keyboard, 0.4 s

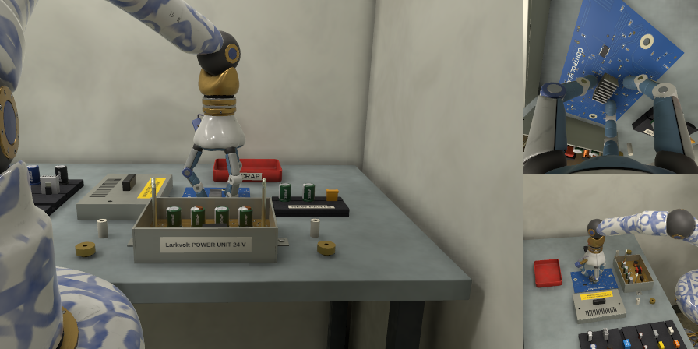R -71 256 791, 1 100 0, 100 -1 5, 44, tips 0 -31 146, 25 15 146, -25 15 146. Base. Camera 274, 0 26 96, 100 -2 0

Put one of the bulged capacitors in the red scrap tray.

> r13 s1 q1 z2 middle -1 1 1
